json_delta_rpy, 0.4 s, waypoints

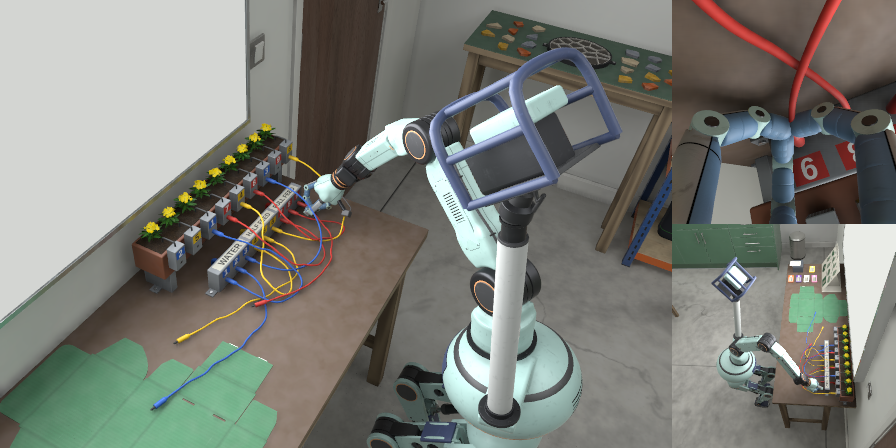R 582 -226 17, 54 10 -83, 62 62 48, 0, tips 0 -2 132, 8 8 133, -8 3 131. Base. Camera -55 1090 1228, 29 -70 -65, -89 -44 8

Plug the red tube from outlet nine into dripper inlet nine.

{"arm": {"position": {"x": 10.1, "y": -1.1, "z": 2.9}, "rotation": {"roll": -0.1, "pitch": -0.1, "yaw": -0.2}, "grip": 0.21, "thumb": {"thumb_x": 0.0, "thumb_y": 23.9, "thumb_z": -23.8}, "index": {"index_x": -28.9, "index_y": -19.9, "index_z": -37.9}, "middle": {"middle_x": 28.1, "middle_y": -14.9, "middle_z": -32.9}}, "base": {"forward": 0.2, "left": 0.0, "turn_left": 0.0}}
